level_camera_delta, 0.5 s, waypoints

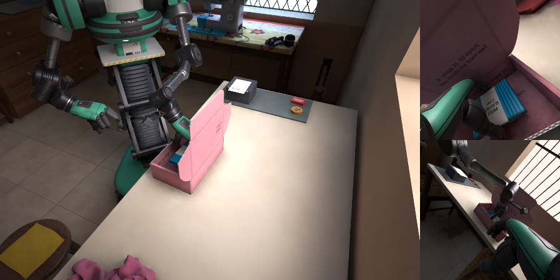R -354 571 708, 25 97 2, 97 -25 0, 60, tips 15 9 125, 24 84 126, 6 85 126, -10 41 67, -22 40 60. L -73 648 660, 1 100 0, -88 1 48, 81, tips 16 3 125, 24 -93 126, 7 -94 126, -10 -43 56, -22 -42 51. Base. Camera 697, 0 66 75, 100 0 0

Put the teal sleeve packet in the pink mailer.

R500500500500500500501t500500500i500500500m500500500r500500501l500500500 L499532499500500500496t499499500i500500500m500500500r500500500l500500500 B500500500
